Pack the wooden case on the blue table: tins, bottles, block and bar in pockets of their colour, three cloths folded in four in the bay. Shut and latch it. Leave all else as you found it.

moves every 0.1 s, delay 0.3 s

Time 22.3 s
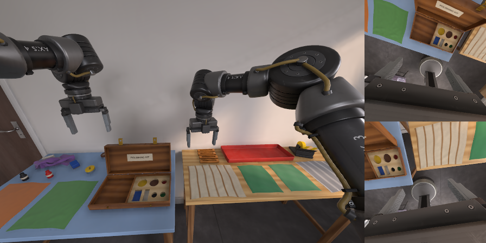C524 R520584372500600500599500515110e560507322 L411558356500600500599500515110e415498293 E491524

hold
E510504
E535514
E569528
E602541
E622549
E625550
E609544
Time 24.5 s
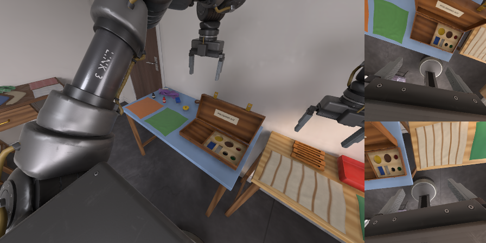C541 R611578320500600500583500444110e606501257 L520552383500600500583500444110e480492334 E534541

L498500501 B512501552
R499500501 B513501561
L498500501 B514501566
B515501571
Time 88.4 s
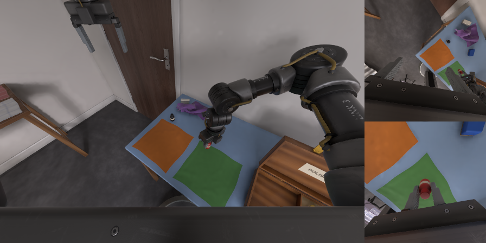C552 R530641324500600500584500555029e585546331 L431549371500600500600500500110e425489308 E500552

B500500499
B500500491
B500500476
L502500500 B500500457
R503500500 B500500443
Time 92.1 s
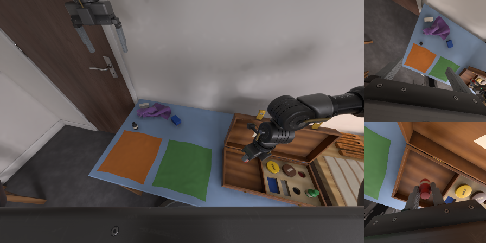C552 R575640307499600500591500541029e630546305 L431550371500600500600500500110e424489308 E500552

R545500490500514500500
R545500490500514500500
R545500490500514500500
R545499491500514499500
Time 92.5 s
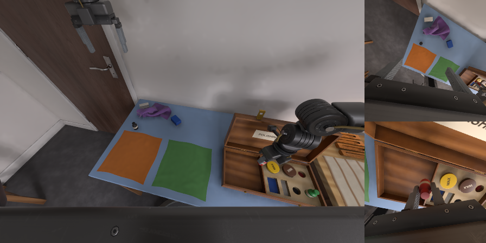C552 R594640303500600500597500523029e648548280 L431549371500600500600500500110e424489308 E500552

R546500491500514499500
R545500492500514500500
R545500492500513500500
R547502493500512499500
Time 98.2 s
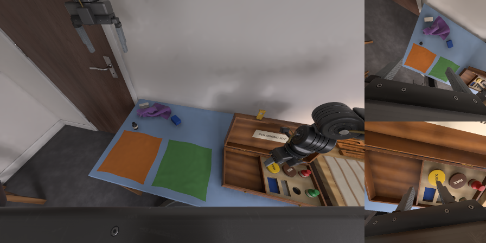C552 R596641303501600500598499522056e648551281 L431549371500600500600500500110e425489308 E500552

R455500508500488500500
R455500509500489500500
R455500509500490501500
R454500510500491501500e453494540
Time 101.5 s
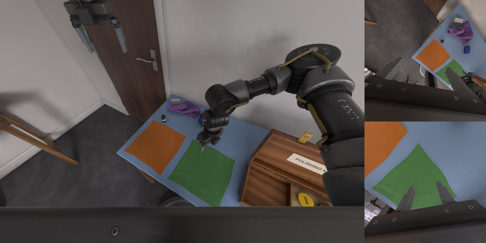C552 R527641323500600499583500556056e578545334 L430549371500600500600500500110e422489305 E500552

B500500559
R501500499 B500500547
L502499500 B500500535
B500500522
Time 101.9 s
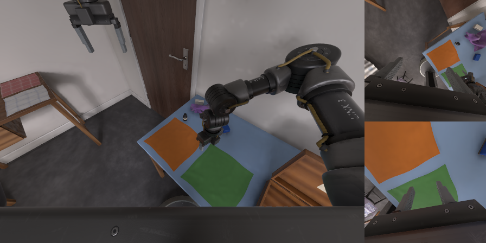C552 R527641323500600499583500556056e579545333 L430549371500600500600500500110e423489306 E500552

R502500500 L503500501
hold
R502500500
hold
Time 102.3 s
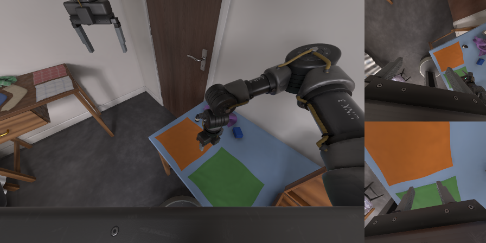C552 R528641323500600500583500556056e582545331 L430549371500600500600500500110e424489308 E500552

hold
hold
R500500507500501500500
R501500515
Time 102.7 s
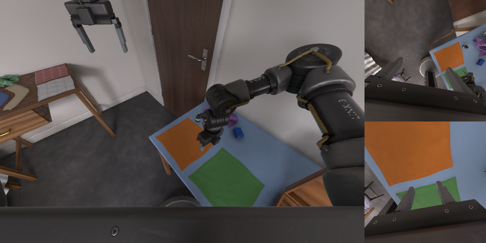C552 R528641323500600500583500556056e581545331 L431549371500600500600500500110e424489308 E500552

R501500525500503500500
R500500531500503500500
R499500537500504500500
R499500539500504500500
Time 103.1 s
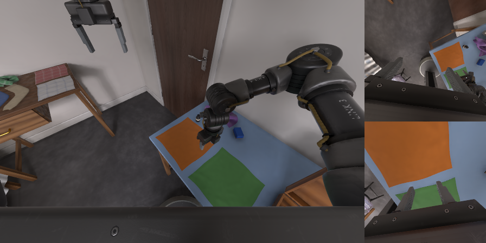C552 R528641326500600500583500555056e582545331 L431549371500600500600500500110e425489308 E500552

R499500540501505500500
R499500540501505500500e490497502
R498500540501504500500
R497499540501504500500
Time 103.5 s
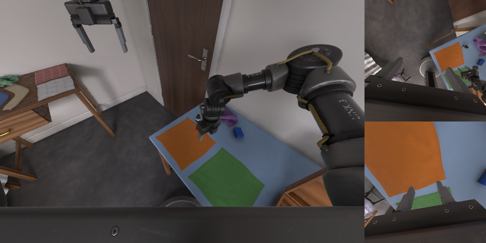C552 R528641341500600499586500551056e581546331 L431549371500600500600500500110e425489308 E500552

R497500540501504500500
R497500539500504500500
R496502542500503500500
R495505543
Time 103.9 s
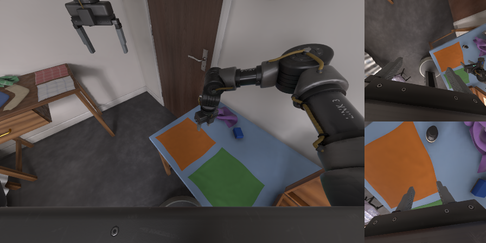C552 R527641356500600500589500546056e576546332 L431550371500600500600500500110e424489308 E500552

R494510543501501500500
R494515540
R496520529
R498524516
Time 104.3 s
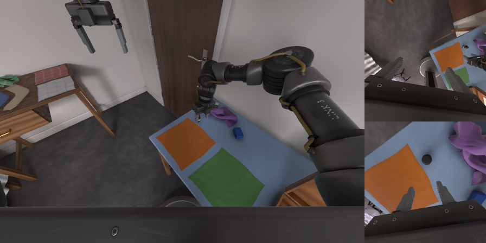C552 R525643372500600499590501543056e564549334 L431550371500600500600500500110e424489308 E500552

R500526506
R500527502
R500523500
R499519500
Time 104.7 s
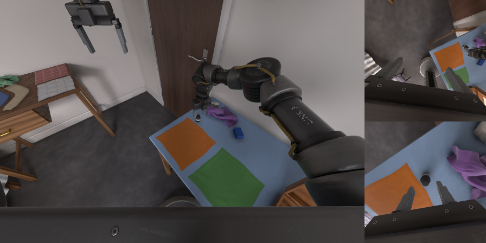C552 R524649381500600499591500542056e555556333 L431550371500600500600500500110e424489308 E500552

R500510500
hold
hold
R500499500500500500495
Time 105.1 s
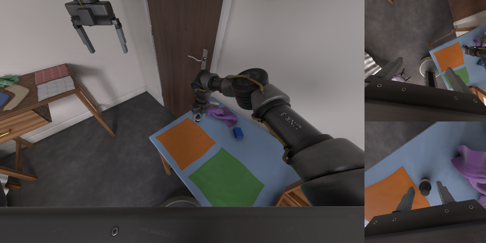C552 R524659382500600500591500542056e551564332 L431550371500600500600500500110e424489308 E500552

hold
hold
R500500500500500500495
hold
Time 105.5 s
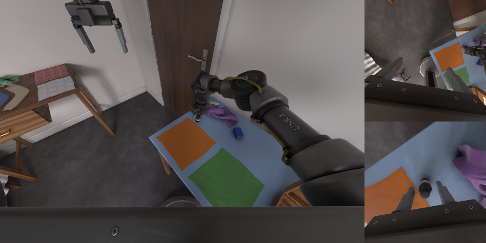C552 R524659382500600500591500542055e551564332 L431550371500600500600500500110e424489308 E500552

R500500500500500500495
hold
R500500500500500500495
hold
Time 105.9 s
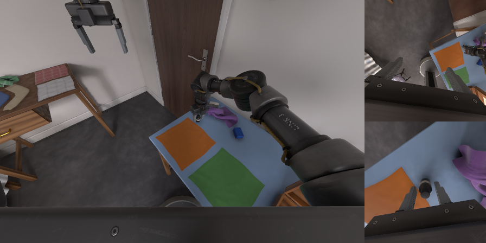C552 R524659382500600500591500542041e551564332 L431550371500600500600500500110e424489308 E500552

R500499500500500500495
hold
R500499500500500500495
hold
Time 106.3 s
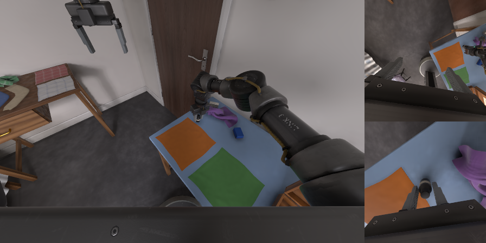C552 R524659382500600500591500542031e551564332 L431550371500600500600500500110e424489308 E500552

hold
R500500499
R500500499500500500495
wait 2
R500493498e506489501
R501485494
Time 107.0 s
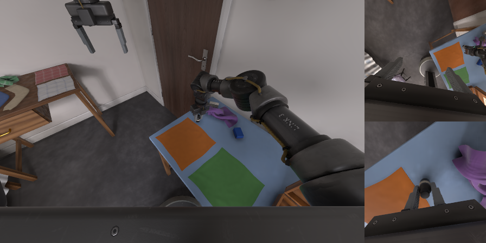C552 R524659382500600500591500542029e551564332 L431550371500600500600500500110e424489308 E500552

R502477489
R502474484
R502477479500498500500
R501483475500497500500
R502488472500497500500
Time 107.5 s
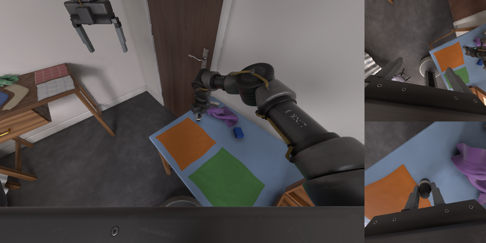C552 R524653379500600500591500542029e558555333 L431549371500600500600500500110e425489308 E500552

R502489470500497500500
R502490468499497500500
R502492465499496500500
R502492462499496500500e521491498
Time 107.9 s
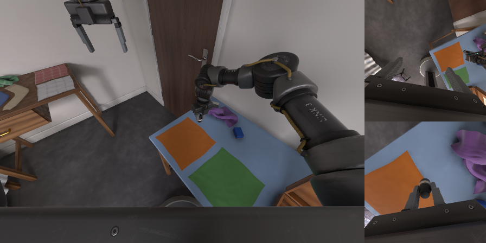C552 R525646370500600501589500545029e568550333 L431549371500600500600500500110e425489308 E500552

R502493460500496500500e519491497 Le499499500
R502494457500497500500e517492497
R503496454499497500500
R503495452499497500500
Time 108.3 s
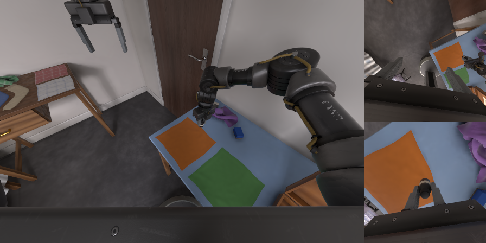C552 R525644358500600500587500549029e574548333 L431550371500600500600500500110e424489308 E500552

R503496451499497500500
R502498454499497500500
R502499460499497500500
R502500470e499498500
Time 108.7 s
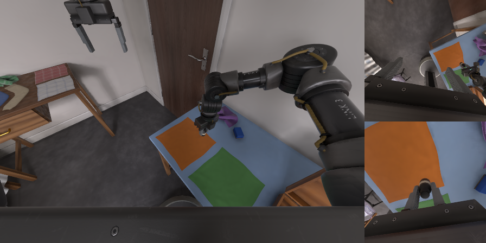C552 R526641339500600501585500553029e581545331 L431549371500600500600500500110e425489308 E500552

R501500478
R501500488500499500500
R500500495
hold
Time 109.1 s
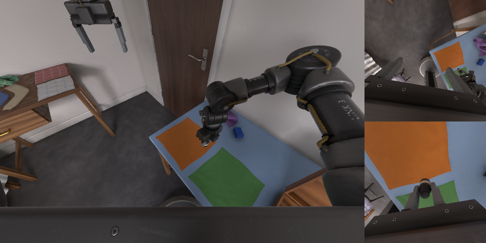C552 R527641326500600500583500556029e582546331 L431549371500600500600500500110e425489308 E500552

hold
B500500497
B500500488
B500500474
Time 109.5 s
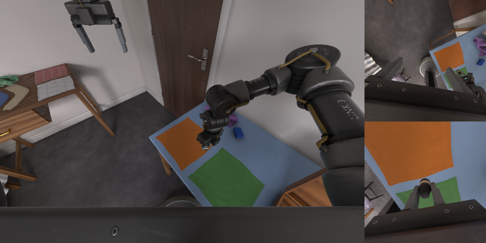C552 R527641323500600500583500556029e581546331 L431549371500600500600500500110e425489308 E500552

L502500500 B500500460
R503500500 L504499501 B500500448
B500500438
L503499500 B500500430
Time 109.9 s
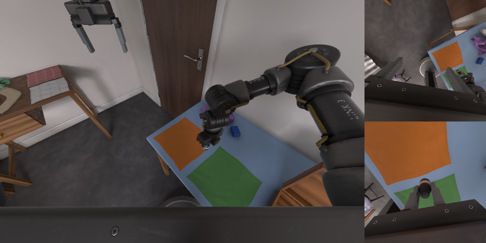C552 R528641323500600500583500556029e582546332 L431550371500600500600500500110e425489308 E500552

B500500423
R501499499500501500500 L501500499 B500500421
B500500419
B500500420
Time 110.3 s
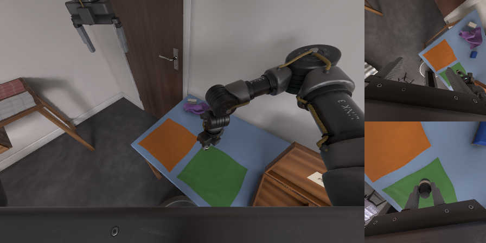C552 R528641323500600500583500556029e582546331 L431549371500600500600500500110e425489308 E500552

B500500426
B500500433
B500500442
R498500500 B500500453
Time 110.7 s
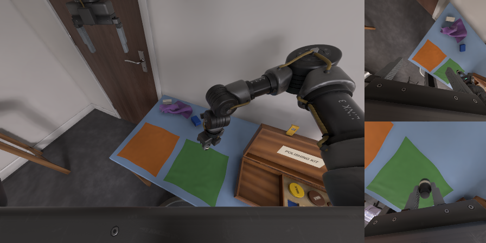C552 R528641323500600500583500556029e582545331 L431550371500600500600500500110e425489308 E500552

R498500500 L498500499 B500500465
B500500479
L497500499
R498499500500499500500 L497500499
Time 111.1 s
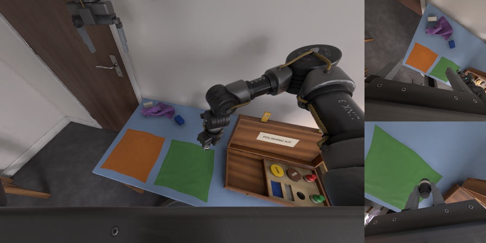C552 R528641323500600500583500556029e580546332 L431549371500600500600500500110e424489307 E500552

hold
hold
hold
L501499500
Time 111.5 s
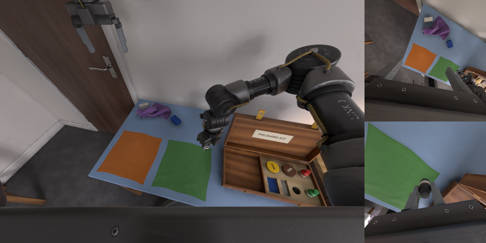C552 R527641323500600500583500556029e582546331 L431550371500600500600500500110e425489308 E500552

hold
hold
hold
hold
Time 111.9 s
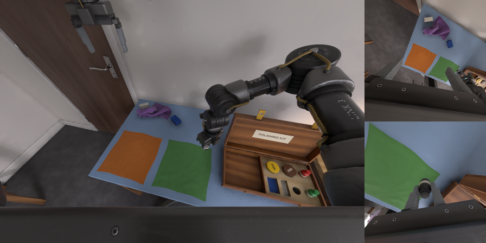C552 R527641323500600500583500556029e581546331 L431549371500600500600500500110e424489308 E500552

hold
R507500496
R514500491
R523500486500499500500
R530500483
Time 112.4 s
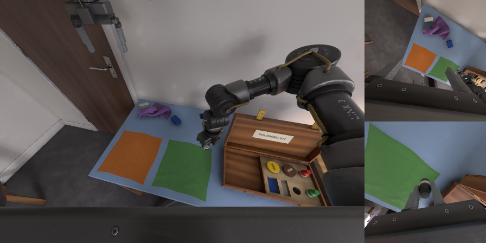C552 R527641323500600500583500556029e582546331 L431549371500600500600500500110e425489308 E500552

R536500481500498500500
R539500481
R541500483499501500500
R542500486499505500500e541497481
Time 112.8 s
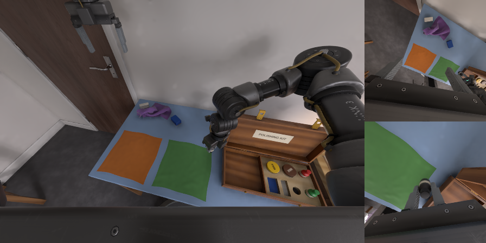C552 R535641319500600500582500557029e589546330 L431549371500600500600500500110e425489308 E500552

R543499488500507500500e544497477
R543498489500508499500
R544498490500509499500
R545497491500509500500
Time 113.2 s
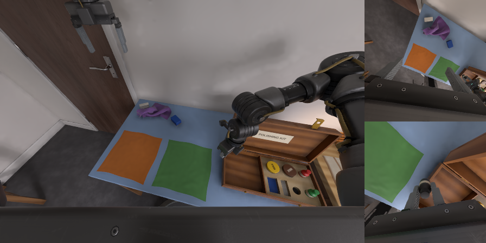C552 R552642312499600500584501555029e608546322 L431550371500600500600500500110e424489308 E500552

R544498490500509500500
R544498489500510500500
R542498488500510499500
R542498487500511500500
